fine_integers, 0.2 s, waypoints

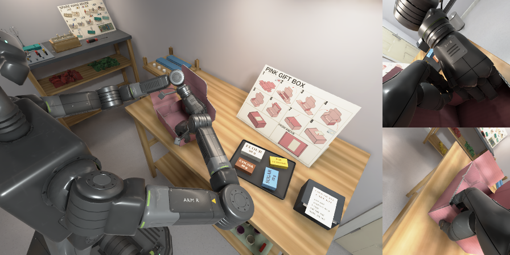R 461 -110 852, 14 -2 -99, 19 98 1, 3, tips 17 39 122, 24 58 125, 5 56 123, -12 54 120, -27 55 109. L 530 -127 915, 7 -17 -98, 31 94 -14, 0, tips 14 -41 123, 21 -50 126, 4 -49 125, -13 -51 122, -27 -53 109. Base. Camera 12 -473 1530, 56 41 -72, 58 -81 0
46125,-10962,85187,2910,29826,-59,304,1663,3891,12208,2356,5798,12501,490,5592,12342,-1162,5396,12045,-2750,5500,10877,52986,-12715,91526,4684,29959,-2381,0,1426,-4053,12347,2149,-5034,12568,431,-4926,12493,-1259,-5064,12165,-2708,-5288,10926,0,0,0

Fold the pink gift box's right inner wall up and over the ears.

45886,-11114,84315,2818,29927,-120,0,1389,6231,11081,2053,4066,11773,495,4975,12035,-1157,5251,11977,-2760,5575,10872,53067,-12909,90985,5587,29990,-2481,0,1463,-4419,12242,2127,-4913,12548,431,-4927,12497,-1259,-5137,12164,-2737,-5301,10932,-3,7,1
